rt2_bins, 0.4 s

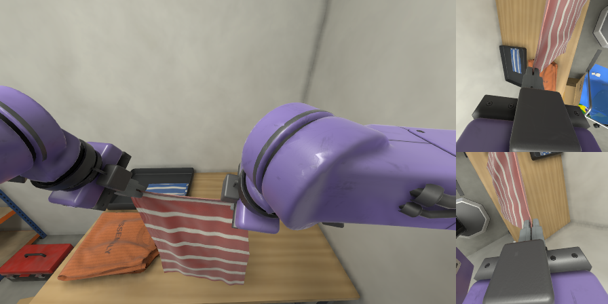R 351 -20 1334, 54 17 -82, 84 -13 53, 6. L 381 200 1337, 52 -10 -85, -84 14 -53, 2. Base. Head 0 30. Camera 142 1 1572, 86 0 -50, 0 -100 0

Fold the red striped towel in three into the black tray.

0 127 127 128 128 128 126 242 128 127 128 128 128 128 255 136 128 137 128 128
